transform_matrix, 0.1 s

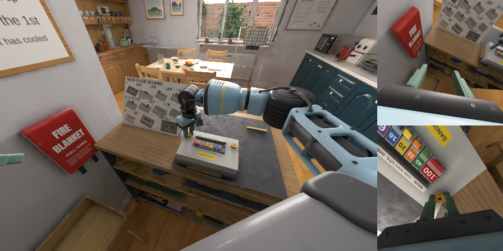R 579 -179 98, 0 1 -100, -37 93 1, 24. L 453 307 300, 61 -28 -74, -42 -91 0, 62. Base. Head -20 40. Camera 157 -29 532, 72 -26 -64, -33 -94 0
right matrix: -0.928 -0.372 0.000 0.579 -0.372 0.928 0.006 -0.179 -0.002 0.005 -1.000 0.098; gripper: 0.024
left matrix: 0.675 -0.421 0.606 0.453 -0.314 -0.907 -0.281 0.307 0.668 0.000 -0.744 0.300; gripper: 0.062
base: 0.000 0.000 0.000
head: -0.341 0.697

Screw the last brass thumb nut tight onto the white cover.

right matrix: -0.985 -0.171 0.002 0.579 -0.170 0.985 0.005 -0.179 -0.002 0.005 -1.000 0.098; gripper: 0.000
left matrix: 0.675 -0.421 0.606 0.453 -0.314 -0.907 -0.281 0.307 0.668 0.000 -0.744 0.301
head: -0.338 0.697
